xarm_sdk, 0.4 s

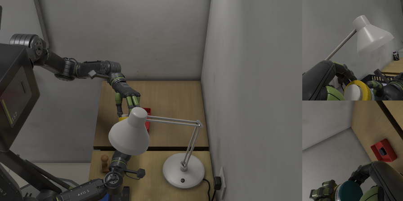R 446 97 229, -25 73 63, 32 68 -66, 50, tips 15 14 124, 24 79 125, 6 79 126, -10 43 56, -22 42 51. L 439 120 250, 20 -72 -66, -73 33 -59, 52, tips 15 -14 124, 24 -81 125, 6 -81 125, -10 -41 58, -21 -41 53. Base. Camera 709 -766 1281, -14 69 -71, 98 19 0
right.set_servo_cartesian([445.7, 96.7, 229.1, -46.3, -24.1, -2.3])
right.set_gripper_position(447)
right.move_thumb(14.8, 13.7, 124.3)
right.move_index(23.8, 79.4, 125.5)
right.move_middle(6.1, 78.9, 125.6)
right.move_ring(-9.7, 43.0, 55.9)
right.move_little(-21.9, 41.5, 51.1)
left.set_servo_cartesian([438.7, 120.4, 250.4, -138.1, -27.5, -137.0])
left.set_gripper_position(464)
left.move_thumb(14.6, -13.6, 124.3)
left.move_index(24.0, -80.7, 125.3)
left.move_middle(6.3, -81.2, 125.2)
left.move_ring(-9.7, -40.7, 57.8)
left.move_little(-21.5, -40.5, 52.6)
base.move(0.0, 0.0, 0.0)

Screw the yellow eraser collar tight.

right.set_servo_cartesian([447.6, 96.4, 230.5, -49.4, -2.6, 17.6])
right.set_gripper_position(316)
right.move_thumb(17.0, 39.8, 119.5)
right.move_index(21.8, 65.6, 123.5)
right.move_middle(6.8, 67.2, 122.4)
right.move_ring(-9.8, 43.2, 55.7)
right.move_little(-21.3, 40.8, 51.5)
left.set_servo_cartesian([441.7, 118.7, 250.3, -132.2, 2.0, -165.8])
left.set_gripper_position(334)
left.move_thumb(17.2, -42.0, 118.4)
left.move_index(22.5, -65.5, 123.3)
left.move_middle(6.3, -65.9, 121.7)
left.move_ring(-10.1, -41.9, 56.3)
left.move_little(-21.6, -42.0, 50.9)
base.move(-0.1, 0.0, 0.0)
